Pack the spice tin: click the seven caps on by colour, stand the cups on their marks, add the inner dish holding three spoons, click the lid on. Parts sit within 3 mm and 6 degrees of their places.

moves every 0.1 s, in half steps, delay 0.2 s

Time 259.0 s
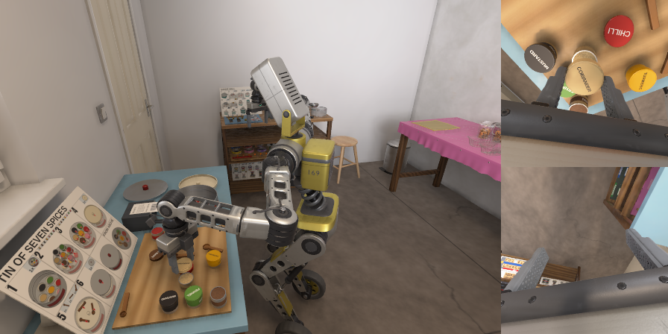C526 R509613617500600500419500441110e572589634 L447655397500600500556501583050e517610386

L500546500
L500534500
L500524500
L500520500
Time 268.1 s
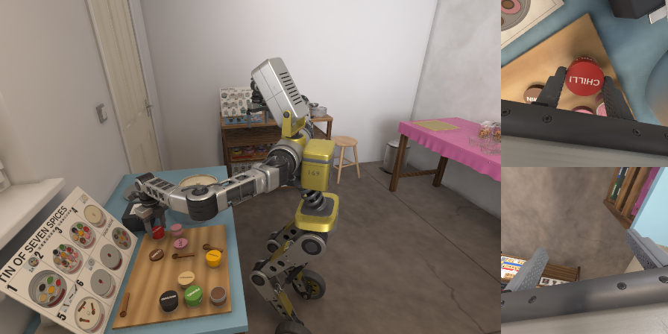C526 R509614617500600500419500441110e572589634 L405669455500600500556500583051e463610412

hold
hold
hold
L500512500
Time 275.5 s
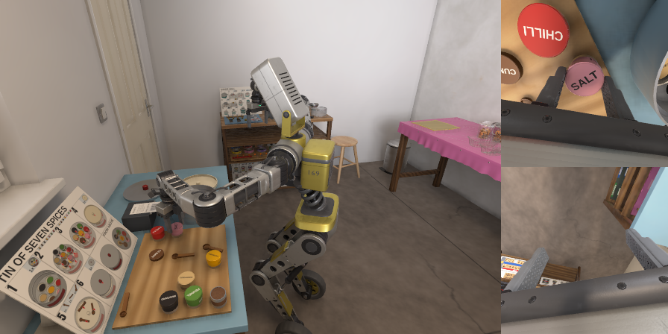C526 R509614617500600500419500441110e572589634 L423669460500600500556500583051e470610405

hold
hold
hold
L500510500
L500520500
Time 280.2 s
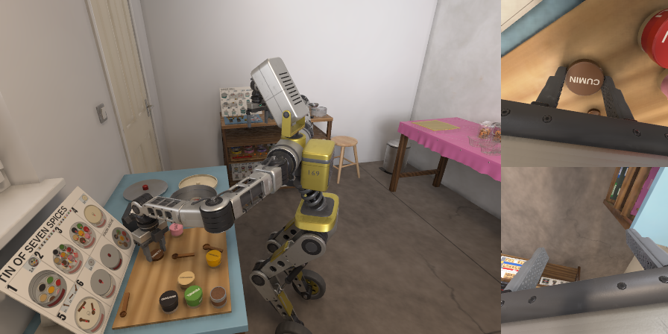C526 R509613617500600500419500441110e572589634 L411676431500600500556500583051e477611400

L570460446
L578468440
L579472439
Re500498500 L581476437e592504472
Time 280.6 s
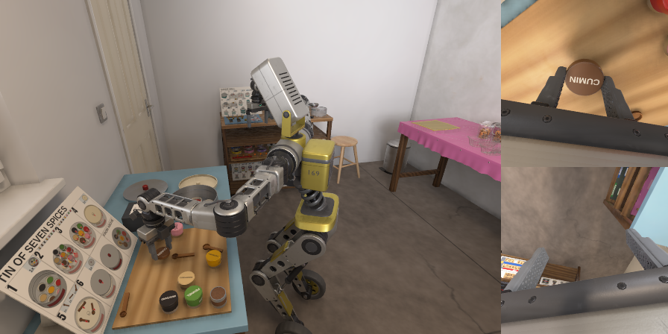C526 R509613617500600500419500441110e572589634 L422667422499600500556501583051e488610393

L581480437e593506477
L581482437e592508485
L582482436e590508492
L581480437e592506498
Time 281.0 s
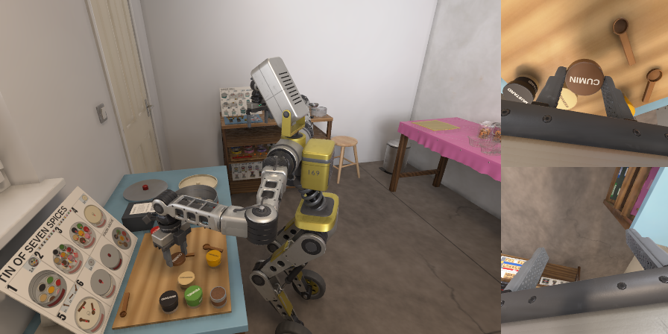C526 R509613617500600500419500441110e572589634 L442661407500600500556500583051e514611386

L581482437e585504504
L581484437e584506510
L579486439e580492514
L566486447e567476514
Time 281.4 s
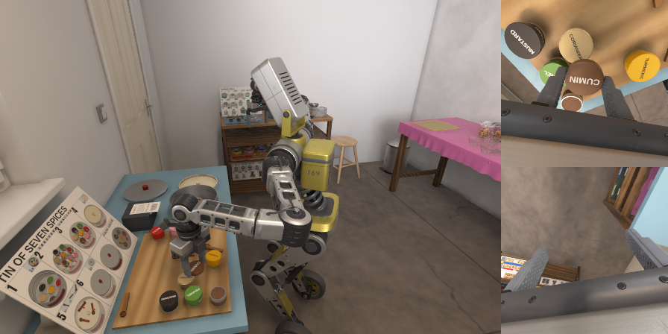C526 R509613617500600500419500441110e572589634 L458657395500600500556500583051e529612386

L550490460
L526494478
hold
L500500500
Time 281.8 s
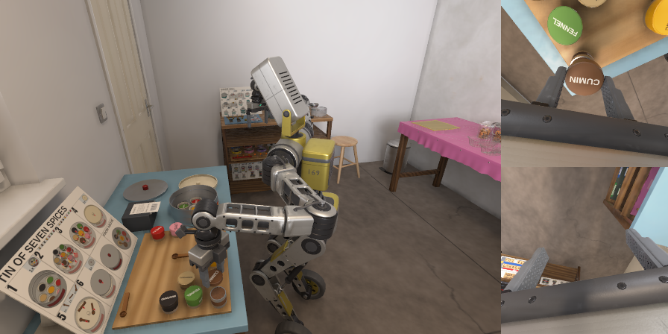C526 R509613617500600500419500441110e572589634 L473654383500600500556500583051e545609389

hold
L500504500
L500526500
L500550500
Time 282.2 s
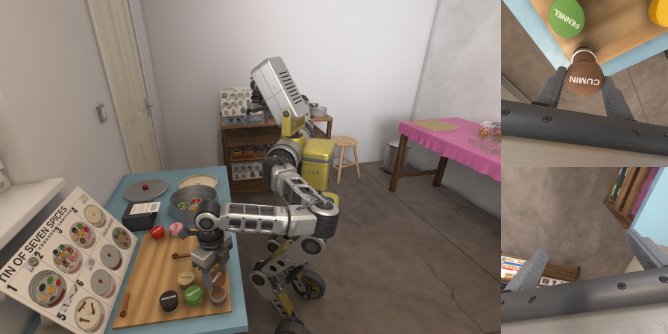C526 R509613617500600500419500441110e572589634 L473654383500600500556500583051e544609389

L499554498
L499546498
L500534500
L500524500e497512500
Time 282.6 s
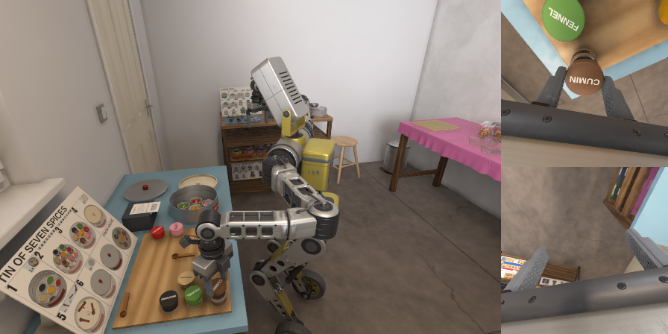C526 R509613617500600500419500441110e572589634 L473664382500600500556500583051e545610390

L500520500
L500520500
L500524500
L500532500
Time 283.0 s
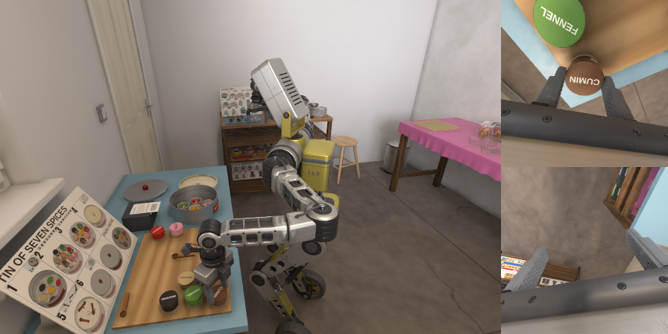C526 R509614617500600500419500441110e572589634 L473669382500600500556500583051e545612390

hold
L500528500
hold
hold
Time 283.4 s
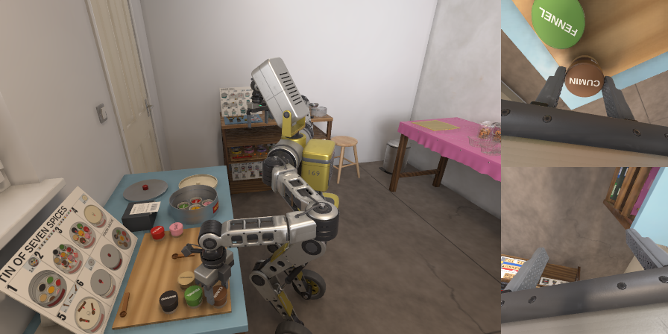C526 R509614617500600500419500441110e572589634 L473670383499600499557501582051e545611390

L502500499
L502482499
L500478500
hold
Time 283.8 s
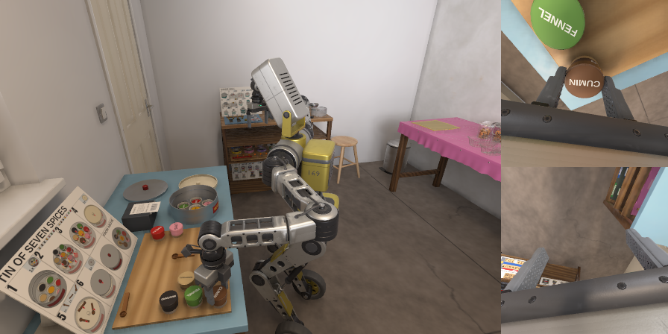C526 R509614617500600500419500441110e572589634 L473670382500600500556500583050e545611390

hold
L500500500
hold
L500494506
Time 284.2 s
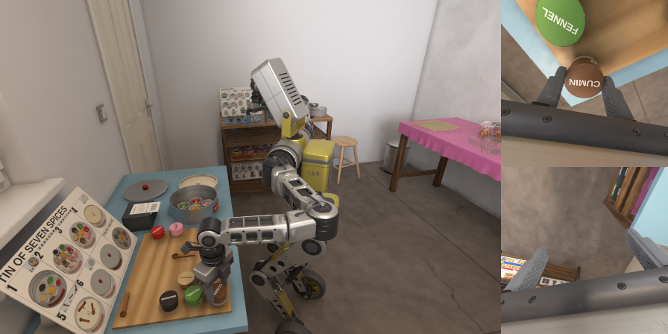C526 R509613617500600500419500441110e572589634 L473667382500600500556500583050e545610390

L495474522e496500498
L490454545e492498496
L485450570502498499500e484494493
L480454588502496499500e473496489
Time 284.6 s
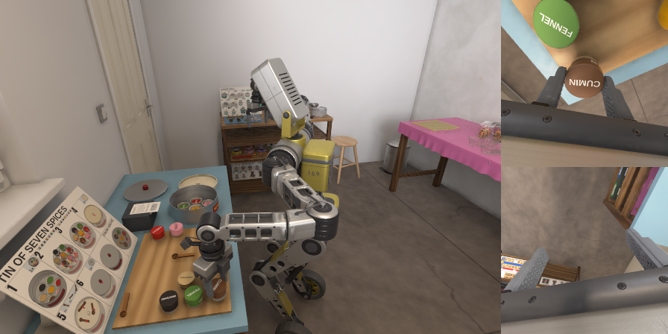C526 R509613617500600500419500441110e572589634 L472663386500600500556500583050e545610389

L477460597500496500500e460496487
L477466600e447498487
L478472602503496500500
L477480603
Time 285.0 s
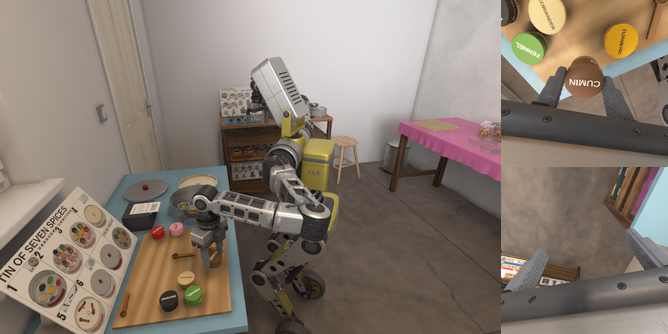C526 R509613617500600500419500441110e572589634 L468654405500600499554500584050e538609388

L477486606500496500500
L477490606500496500500
L477492606502494499500
L477494606
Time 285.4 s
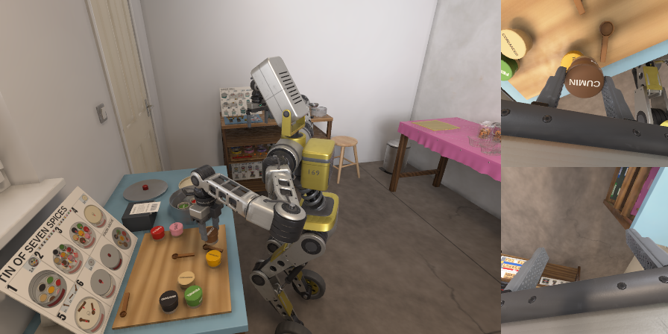C526 R509613617500600500419500441110e572589634 L463649428500600499552501586050e522608385

L475496607501496502500
L475496607501494502500
L477498606
L477500606500496500500
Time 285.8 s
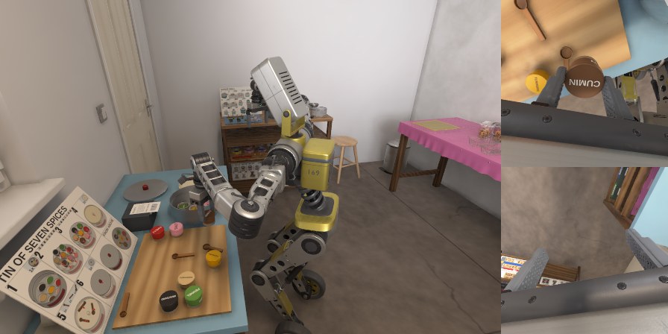C526 R509613617500600500419500441110e572589634 L457648455500600500548500588050e489607392

L478500607500496500500
Re502500499 L477500606501496502500e407500586
L477502606e420496588
L477502603501498502500e431498592
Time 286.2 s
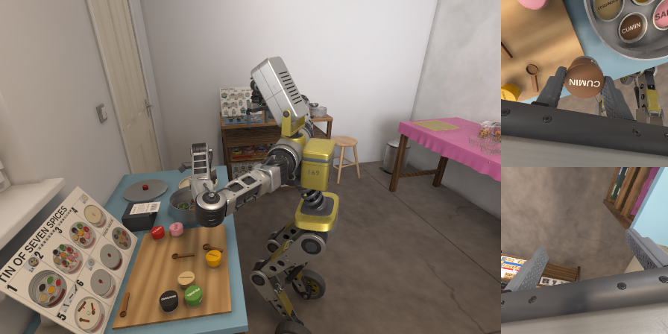C526 R509613617500600500419500441110e572589634 L453648476501600499546500589050e470609405

L480502588
L486502564502498499500
L493502535
hold
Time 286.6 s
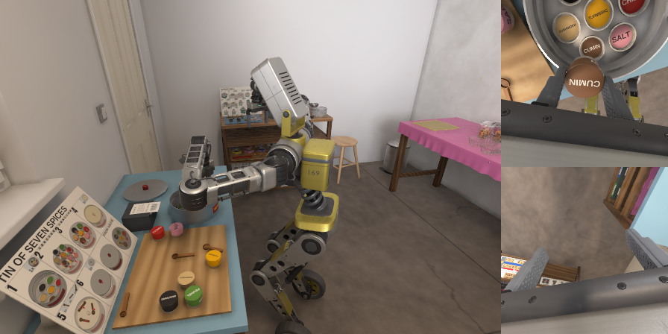C526 R509613617500600500419500441110e572589634 L448649496500600499545500589050e455609424

L500500500501500502500
hold
L499504498
L499524498
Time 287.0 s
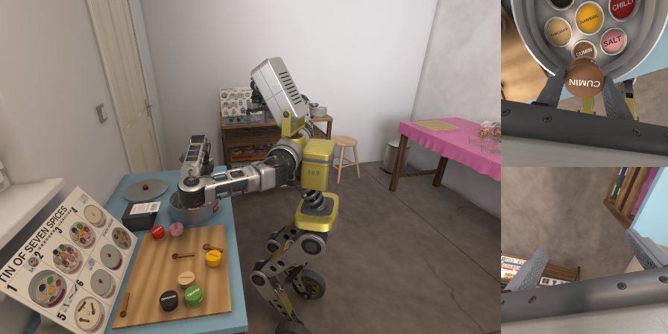C526 R509613617500600500419500441110e572589634 L448649499500600500544500590050e453609428

L500546497
L500568497
L500580500
L500568500
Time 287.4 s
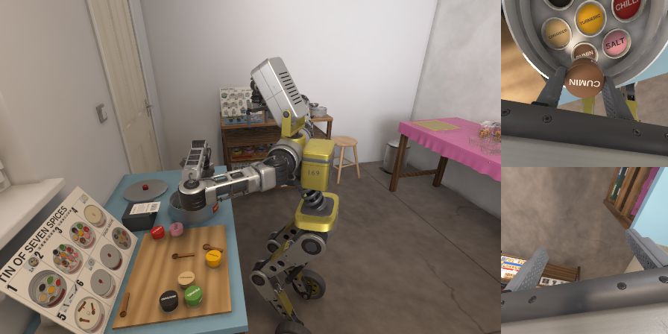C526 R509613617500600500419500441110e572589634 L447656499500600500544500590050e453611428

L500548500
L500532500
L500520500
L500510500
